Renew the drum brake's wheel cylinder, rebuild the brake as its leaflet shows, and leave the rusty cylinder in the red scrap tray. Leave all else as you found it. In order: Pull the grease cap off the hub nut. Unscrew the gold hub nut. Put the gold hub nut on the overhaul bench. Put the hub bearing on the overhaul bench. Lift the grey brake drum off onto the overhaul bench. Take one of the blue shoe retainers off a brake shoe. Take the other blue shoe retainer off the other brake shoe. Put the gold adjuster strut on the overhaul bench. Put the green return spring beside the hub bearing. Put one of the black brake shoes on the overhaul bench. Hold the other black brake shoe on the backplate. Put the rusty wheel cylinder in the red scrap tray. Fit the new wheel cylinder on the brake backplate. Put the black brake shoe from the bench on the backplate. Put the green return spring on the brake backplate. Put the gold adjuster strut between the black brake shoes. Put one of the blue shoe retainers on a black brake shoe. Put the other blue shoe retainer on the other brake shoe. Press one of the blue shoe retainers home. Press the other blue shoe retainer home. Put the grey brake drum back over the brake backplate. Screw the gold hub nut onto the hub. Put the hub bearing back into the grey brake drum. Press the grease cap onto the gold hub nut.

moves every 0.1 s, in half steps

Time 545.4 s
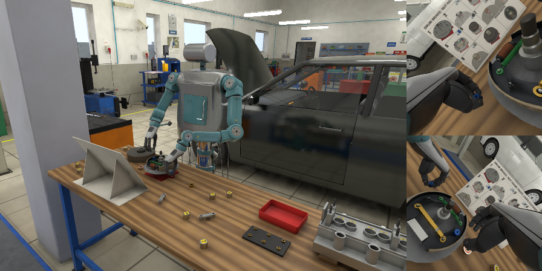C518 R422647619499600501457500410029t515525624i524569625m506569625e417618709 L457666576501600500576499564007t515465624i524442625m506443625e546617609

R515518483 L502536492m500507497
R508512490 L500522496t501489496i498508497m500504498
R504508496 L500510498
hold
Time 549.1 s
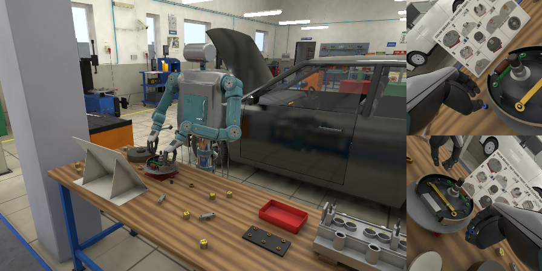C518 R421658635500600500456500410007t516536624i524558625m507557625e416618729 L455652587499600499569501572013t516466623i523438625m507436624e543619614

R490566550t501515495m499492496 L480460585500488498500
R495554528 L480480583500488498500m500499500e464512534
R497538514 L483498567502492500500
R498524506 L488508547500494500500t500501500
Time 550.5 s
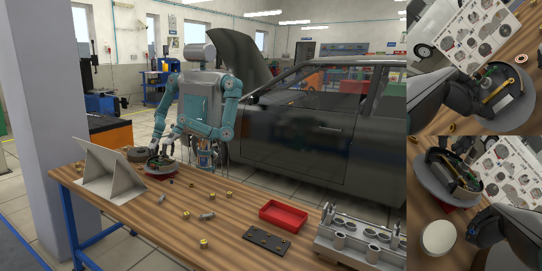C518 R420674644500600500456500410007t516536624i524558625m506557625e419618738 L450653608500600500561500579024t515473624i524433625m507434625e536623625

R502522502t500512496i498493498m500494497 L500542500t500497500i500502500m500503500
R500516500t500504499i499498499m500498499 L500532500t500495500i500504500m500505500
R500510500t500499500i500501500m500501500 L500518500i500504500
R500506500t500499500i500501500m500501500 L500508500t500496500i500504500m500505500
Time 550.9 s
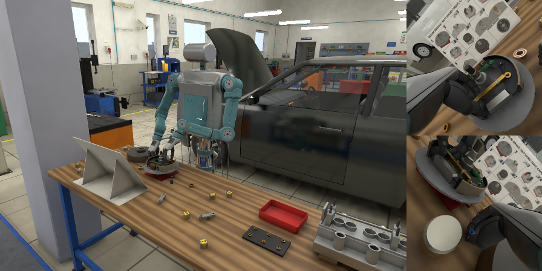C518 R420677644500600500456500410009t516535624i524559625m506558625e420619738 L450659608500600500561500579017t515469624i524437625m507438625e537624626

Rt500498500i500502500m500502500 L500504500502500500500t500496500i500504500m500505500
Rt500498500i500502500m500502500 Lt500496500i500504500m500505500
Rt500494500i500506500m500507500 L500500500t500496500i500505500m500505500
Rt499493500i500507500m500508500 Lt500496500i500505500m500505500
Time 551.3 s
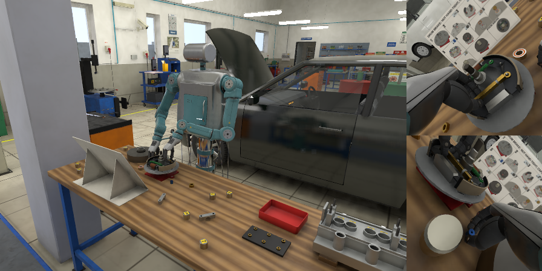C518 R420678644500600500456500410015t516532624i524562625m506561625e420619738 L450659608500600500561499579009t515466625i524441625m507443626e537624626

Lt500501500i500505500m500500499
Lm500499499
Lt501491497i499503499m499504498
Ri499501500 L500500500t501483494i499505497m499508497
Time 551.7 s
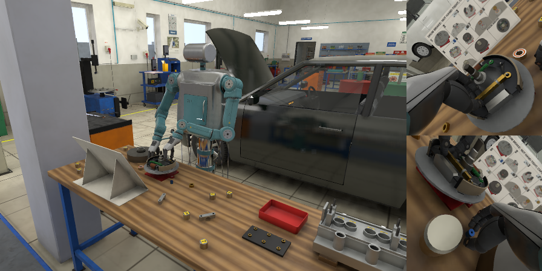C518 R420678644500600500456500410027t515526624i524567625m506568625e420619738 L450659608500600500561499579008t515466625i524444626m507443625e537624626

L500492500t502477492i498508496m499511496
R500496500 L500480500t502479493
R500478500500500502500 L498468500
R500456496498502502500t500502500i500498500m500498500 L498458500t502481493
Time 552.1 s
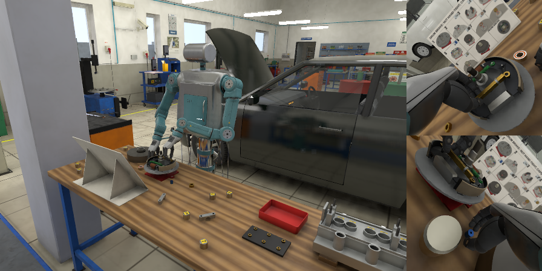C518 R420676644500600500456500410027t515526624i523568625m506568625e420619738 L450656608500600500561499579005t515464624i524444625m506444625e537624626

R503434484492506506500t500503500i500499500m500499500e494498496 L500440500m499510495
R507422468486508509500t501509498i500496499m500496499 L500422496
R512420451483510511500t500501500i501500500m500500501 L503412482e473484473
R515426433481512511500t500506498i500497499m500497499 L510414464e478482463
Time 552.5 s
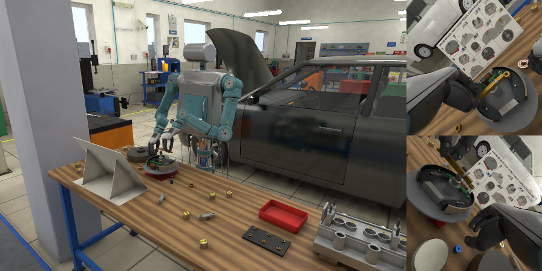C518 R421660637494599491452489413019t516531623i524565625m506565625e421620735 L450641606500600500561500579005t515464624i524444625m506444625e532622622

R518440419479512511500t499497501i500500501m500500501 L519436437e499476446
R518456411481512511500t500502500i499499500m500498499 L526464415502500500500e519476441
R518470407481512513500t501508498i499496499m500495498 L529492403e534482450
R518482411481510511500t500498501i500501500m500501500 L529514403502500502500
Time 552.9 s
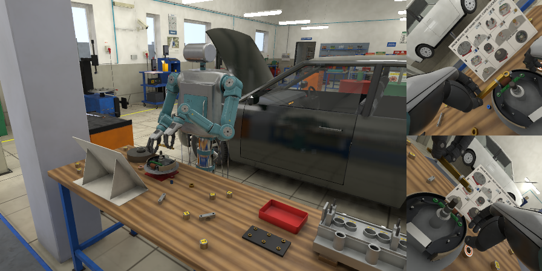C518 R424650618484596478446473421016t516533623i523564625m506563624e429624719 L455632590500600501561499579005t515464624i524444625m506444625e535617611

R515492427486508509500i501501501 L526534407
R511502446490506508500t499493502 L526548411
R506506466492504506500 L526560419500500502500
R505506480 L523570427
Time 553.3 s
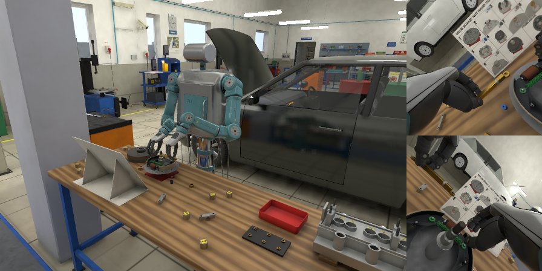C518 R426649606477593471444463426021t515529624i524565626m506565625e435625709 L460641571499600502561499579005t516464624i524444625m506444625e543615607

R502504490 L521580435500500502500
R500502496498500500500 L517586443
L514588455500500502500
L510584466
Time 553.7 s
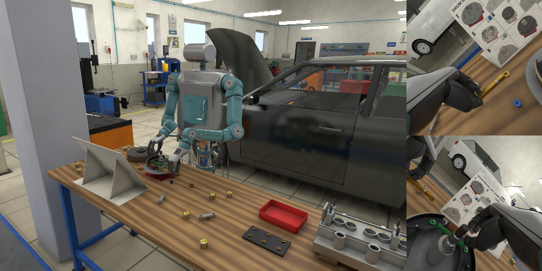C518 R427650604477593470444462427022t515529625i524565626m506565625e436625708 L464659558498600503561499579005t516464624i524444625m506444625e546615607

L507570478500500502500t501481493m500510495
L505554488
L502536494
L500522498
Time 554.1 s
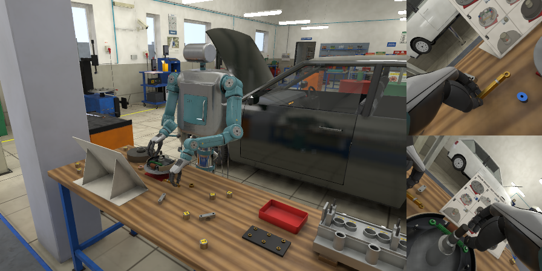C518 R427650604477593470444462427022t515529625i524565626m506565625e436625708 L465671554498600503561499579005t516464624i524444625m507445625e545616608

L500510500
hold
hold
hold
hold
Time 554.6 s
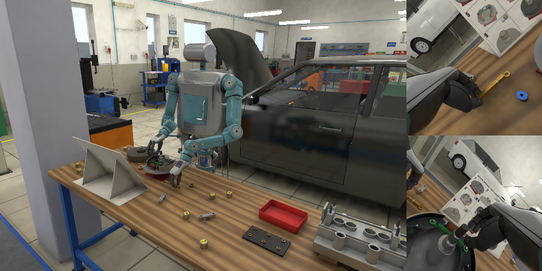C518 R427650604477593470444462427022t515529625i524565626m506565625e436625708 L465672554498600503561499579005t516464624i524444625m507445625e545616608

R500516500 L500508500498504502500
R500532500500502500500 L500514502494508506500
R500542500 L500520502494508506500
R500540500t500504500i500496500m500498501 L500524500494506504500t500486495i499507498m498508496
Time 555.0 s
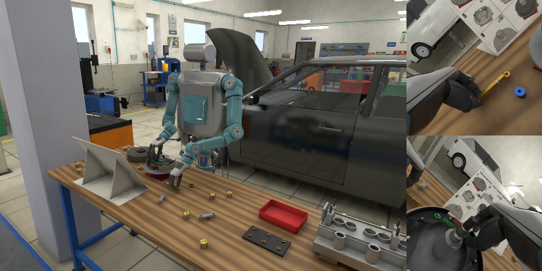C518 R427657604477593470443462427022t515529625i524565626m506565625e437625709 L465676554495600499565504576005t516464624i524444625m507445625e546617609

R500530500t500506500i500494500m500496501 L500522500496504502500t500495499i500502500m499503499
R500518500i500494500m500495500 L500514500t500501500i500499500m500499500
Rt500505500i500493500m500494500 L500508500t500501500
R500504500t500505500i500494500m500494500 Lt500501500i500498500m501498500
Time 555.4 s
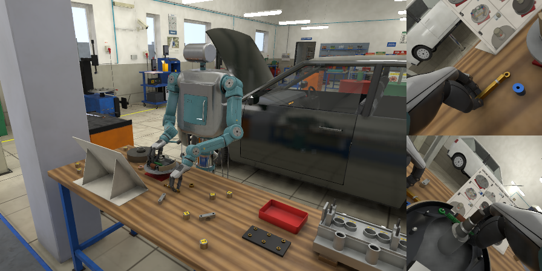C518 R427660604477593470443462427010t515534625i525559626m506560626e438625709 L465678554494600498566506575008t516465625i524442626m507443626e546617609

Rt500500499i499499500m500494500 Lt500502500i500498500m501498500
R500502500t500505498i499496498m500498498 Lt500506500i500494500m500493500
Rt501513496i498492497m500495497 Lt500507500m499493500
Rt502520493i498489496m499493495 Lt500508500m499495500
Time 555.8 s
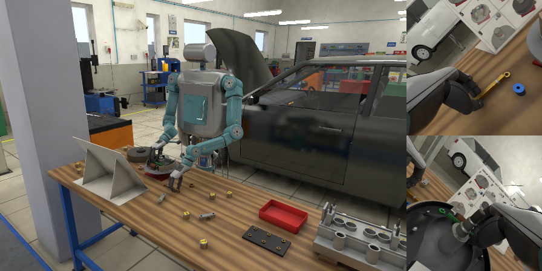C518 R427660604477593470443462427008t515535624i524558626m507558625e438625709 L465678554494600498566506575016t515468624i524437626m507436626e546617609

Rt502521493m499492496 Lt500508500
Ri498488496m499491496
R500498500t502519493i498489496 L500500502t499506501
R500490500t502518493m500492496e492498498 L500484502502502500500
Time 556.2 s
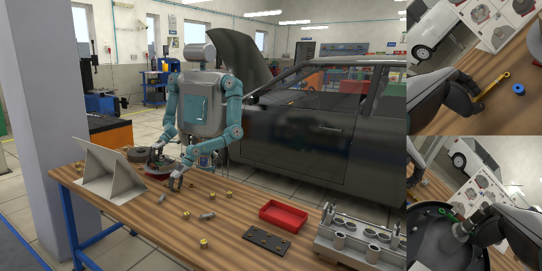C518 R427660604477593470443462427007t515536624i525557626m506558625e438625709 L465678555494600498566505575023t515474624i524436626m507436626e546617609

R498478500t502517494 L500464502500506502500t500501501i500501500m500501500
R496466500502500498500i497490496 L500456504498518504500t500497499i500502499m500502499
R488458503504500496500m499493497 L500460510500528506500t501491498i499504499m499504498
R467448510508500494500t502517494e466490494 L497462514500534508500t500498500i500501500m500501500
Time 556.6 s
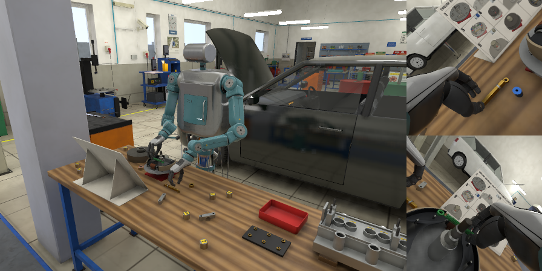C518 R425652605479594472442465426007t515535624i524557626m506558625e436625708 L465669556491600499576508564017t515470623i524438625m506438624e551615606

R441442517510502490500e440482493 L497462518500536510500t500495500i499502500m500502500
R419454524513502489500e430478501 L495462522500538510500t500491498i499504499m500504499
R403476529515500489500 L495466526500538508500t500500501i500498500m500499500
R398504531515500489500 L493468528500538508500t500502501
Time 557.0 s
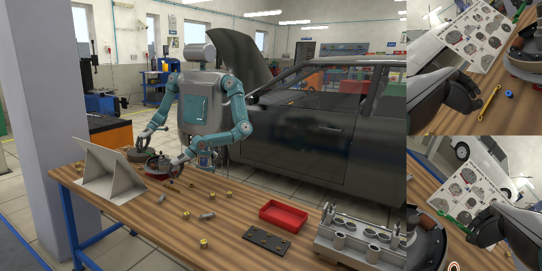C518 R407645611486597482440477424007t514535624i524557626m506558625e422621709 L463661561484599501590514541012t515466624i523439625m506439624e557610600

R400526531515502489500 L493470530498538510500i501496501e519470473
R407548530515502487500 L493474532500538510500
R415564526515502487500 L492476534500538510500
R431578521515500489500 L490478536500538508500
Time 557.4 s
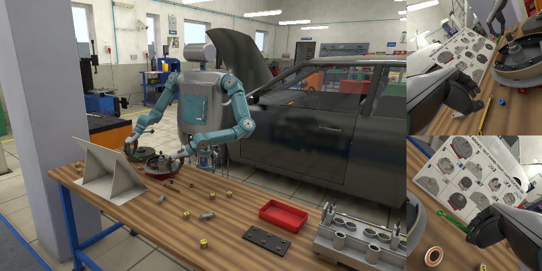C518 R388656617495600493437491423007t514535624i524557626m506558625e413616713 L461656568478597505597521514018t515469625i524437625m507437625e561604595

R445580515512500491500 L490480536500538508500
R465570510510502492500 L490484536500538508500
R482556505506502494500 L490486538500538510500
R494538502 L490488540500538510500
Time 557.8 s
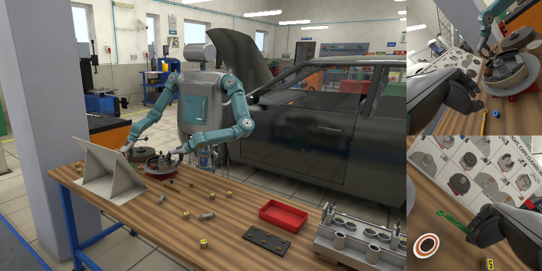C518 R382670620501600499436500423007t514535624i524557626m506558625e412615710 L459652577474596511595527487018t515470625i524437625m507437625e559603594

R498524502 L490488540498538508500
R502512502 L488490539498538508500
L490492540500538508500
R500500498 L490494540500536508500
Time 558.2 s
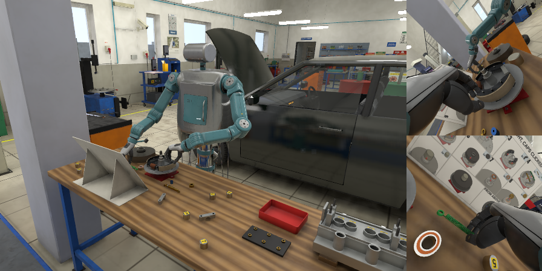C518 R382673620501600499436500423007t514535624i524557626m506558625e412615710 L457650585472594517586533461018t515470625i524437625m507437625e555604594

L490494538500534508500
L491496532500528506500
L493498524500522504500
L495500516500514502500
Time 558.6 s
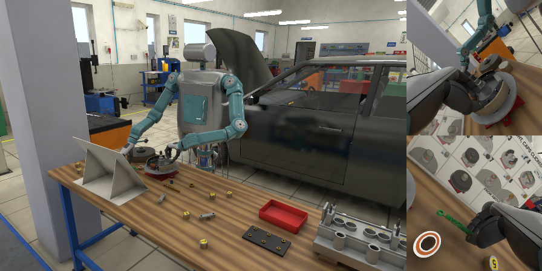C518 R382673620501600499436500423007t514535624i524557626m506558625e412615710 L455649592472593522575536445018t515470625i524437625m507437625e549605594

L498500508500508502500
L500500504
hold
hold
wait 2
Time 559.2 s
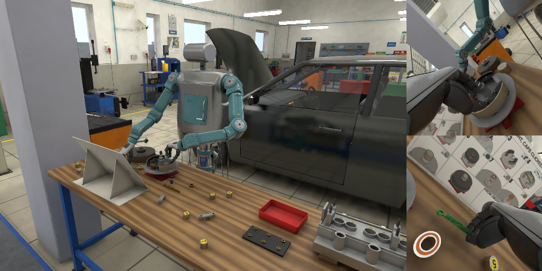C518 R382673620501600499436500423007t514535624i524557626m506558625e412615710 L455649593472593523574536443018t515470625i524437625m507437625e548605594

R500512500498500496500t504518494 L502516500498500500500
R502522502496500494500t504519493 L502534500
R502524502 L502544500
R500520500t502514495i499492497m500494497 L502542500500498500500
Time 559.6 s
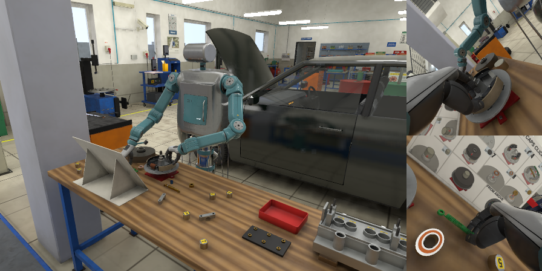C518 R382677620503600498436500423007t515535624i524557626m506558625e413616710 L456656592472593522574536443018t515470625i524437625m507437625e547607596

R500516498t501505499i500497499m500498499 L500532500
R500510500t500499500i500501500m500501500 L500518500t500496500i500503500m500502500
R500504500t500499500m500501500 L498510502t500494500i500505500m500504500
R500504502t500498500i499502500m500502500 L496506504i500505500
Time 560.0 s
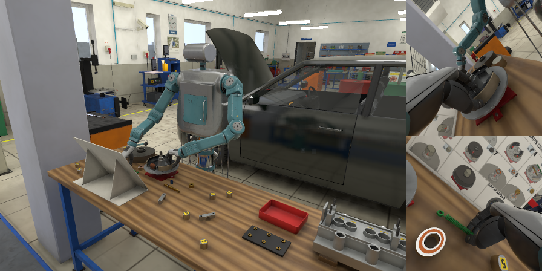C518 R382678619503600497436500423010t515534625i524558626m506560625e414616709 L455660593471593522574536444011t515466625i524440626m507440625e546608597

Rt500498500i499503500m500503500 Lt500495500i500506500m500504500
Rt500495500i500507500m500505500 L498500500t500495500i500506500m500504500
Rm500506500 L498500500t499500500i500506500m500504501
Rt501494500i500506499m500505500 Lt500501499i500501499m500505500
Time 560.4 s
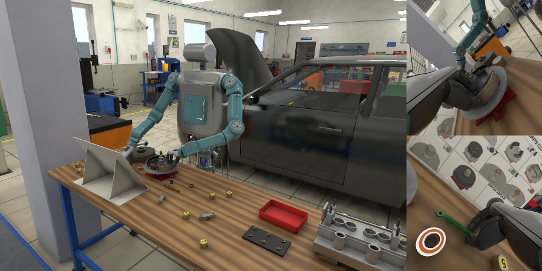C518 R382678619503600497436500423019t515531624i524564626m506565625e414616709 L455660593471593522574536444005t515464625i524445626m507444626e546608597

Rm500504500 Lt500498499i499502499m500501500
Lt501489497i499505498m500502498
Rt500499501i500499501m500500501 Lt501482495i498508498m499504497
Rt500504499i500500501m500499500 Lt502478493i498510497m499508496
